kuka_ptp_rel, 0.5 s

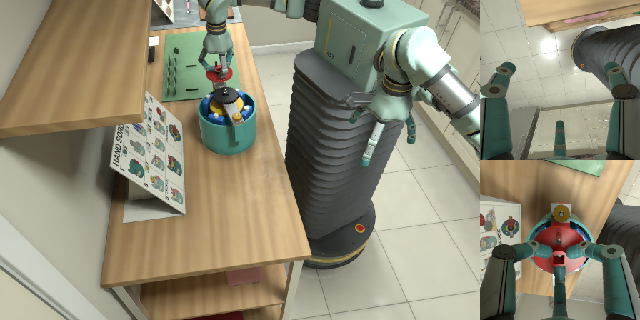R joints 93 43 -73 115 -131 135 61, 438 -199 1109, 2 0 -100, -79 61 -1, 24, tips 0 -21 132, 16 9 132, -17 10 132. L joints 101 73 -58 133 -128 162 -93, 276 346 1188, 0 0 -100, 1 -100 0, 142, tips 0 82 147, 71 -41 147, -71 -41 147. Torso joints 417. Base. Camera 823 716 1780, -29 -59 -75, -88 47 -3

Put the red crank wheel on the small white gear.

R: PTP_REL {A1 -0.64, A2 -0.02, A3 -0.09, A4 0.12, A5 -0.26, A6 -0.49, A7 0.31}
R: GRIP(9.0)
R: SET_thumb({thumb_x 0.0, thumb_y 0.7, thumb_z -1.0})
R: SET_middle({middle_x -0.4, middle_y -1.2, middle_z 0.2})
L: PTP_REL {A1 0.00, A2 -0.07, A3 -0.14, A4 -0.14, A5 -0.11, A6 -0.03, A7 -0.07}
